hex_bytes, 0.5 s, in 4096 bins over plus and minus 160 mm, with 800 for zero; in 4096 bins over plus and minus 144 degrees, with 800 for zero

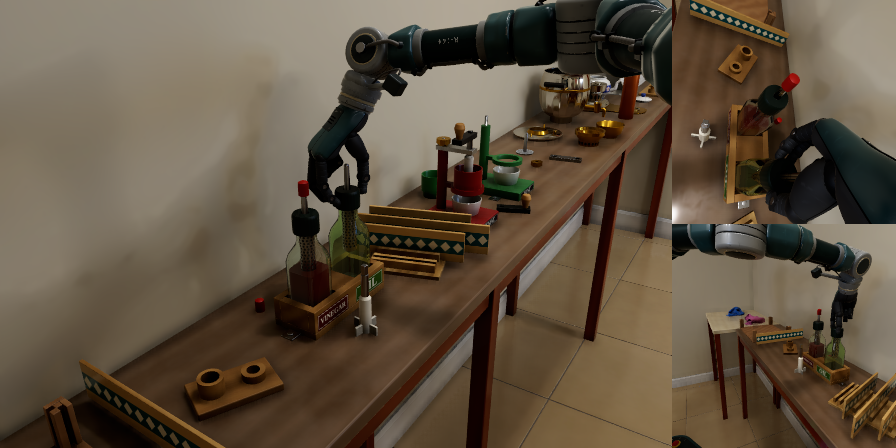R 4 345 895, 21 98 7, -92 22 -34, 35, tips 15 21 124, 24 70 125, 6 72 125, -10 43 56, -22 42 51. Base. Camera 533, -2 41 91, 100 4 0

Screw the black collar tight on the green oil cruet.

7E87FE7FD80085C993CA880079882D80783380B80882D81C800800800800800800800800800
